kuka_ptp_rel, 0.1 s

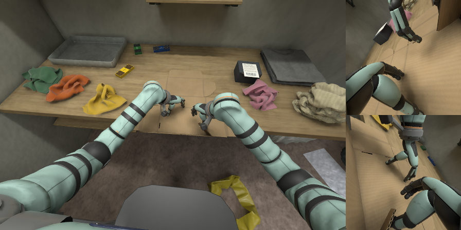R joints 34 24 -33 110 58 -98 47, 465 -67 856, -3 -3 -100, 83 55 -4, 52, tips 11 7 105, 18 72 106, 3 72 105. L joints 39 13 -24 83 59 -81 7, 537 40 814, 2 -1 -100, -64 76 -2, 79, tips 13 6 104, 18 -85 105, 4 -85 105. Torso joints 259. Base. Head 6 49. Camera 123 8 1374, 56 6 -82, 10 -100 -1

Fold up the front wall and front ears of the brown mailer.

R: PTP_REL {A1 0.87, A2 -1.50, A3 -1.30, A4 -0.91, A5 1.87, A6 -4.08, A7 3.14}
R: GRIP(50.6)
R: SET_thumb({thumb_x 1.0, thumb_y 0.6, thumb_z -0.1})
L: GRIP(79.6)
